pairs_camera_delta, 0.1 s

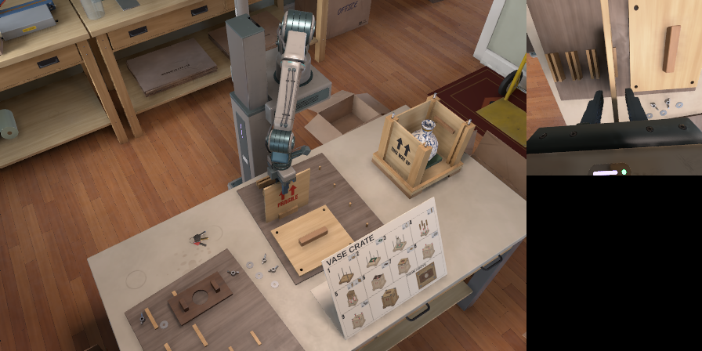R 64 38 1494, 4 64 77, 47 67 -58, 34. Base. Camera 1361, -5 -64 -77

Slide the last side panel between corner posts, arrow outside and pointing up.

position x=+1 y=+3 z=+3 rotation rx=-0.2 ry=+0.0 rz=+0.0 | base forward=+0 left=+0 turn_left=+0.0
